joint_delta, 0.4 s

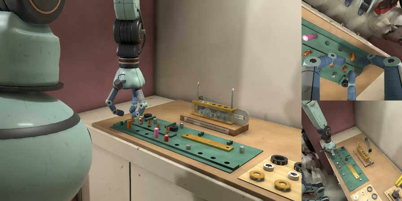R joints -19 36 127 -15 10 -56, 329 126 49, -1 0 -100, 0 100 0, 32, tips 0 -24 132, 21 12 132, -21 12 132. Torso joints 275. Base. Camera -265 -565 341, 68 68 -26, 71 -70 1

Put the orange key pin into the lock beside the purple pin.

R500507499499494502498t500503500i498499500m502499500 B500500500
